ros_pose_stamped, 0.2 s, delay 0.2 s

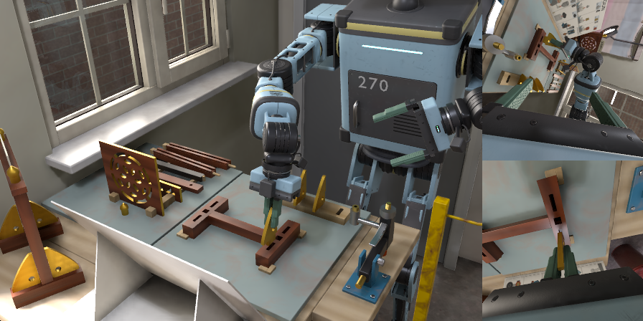R 654 -76 125, 20 0 -98, 0 100 0, 7. L 473 124 309, 37 -84 -41, 16 -37 91, 110. Base. Camera 1465 418 824, -71 -50 -49, -56 83 -5
right_pose: {position: {x: 0.6538, y: -0.0765, z: 0.1253}, orientation: {x: 0.000, y: 0.995, z: -0.001, w: 0.102}}
right_gripper: {position: 0.0074}
left_pose: {position: {x: 0.4730, y: 0.1238, z: 0.3090}, orientation: {x: 0.821, y: 0.173, z: 0.112, w: 0.533}}
left_gripper: {position: 0.1100}
base: {forward: 0.0000, left: 0.0000, turn_left: 0.000}

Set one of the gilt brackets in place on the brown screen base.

right_pose: {position: {x: 0.6534, y: -0.0762, z: 0.1104}, orientation: {x: 0.000, y: 0.995, z: -0.001, w: 0.102}}
right_gripper: {position: 0.0000}
left_pose: {position: {x: 0.4730, y: 0.1240, z: 0.3088}, orientation: {x: 0.821, y: 0.173, z: 0.112, w: 0.533}}
